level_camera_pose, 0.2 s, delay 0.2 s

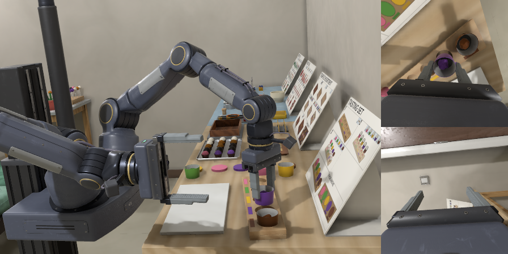R -8 260 762, 96 0 -28, 0 100 0, 110. L 157 439 1064, 0 100 0, -73 0 -68, 54. Base. Camera 520, -2 22 97, 100 9 0
R498565441596500472500600500110 L539610516500600500427500432054 B500500500

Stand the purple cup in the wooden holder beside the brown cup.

L539614516500600500427500432051
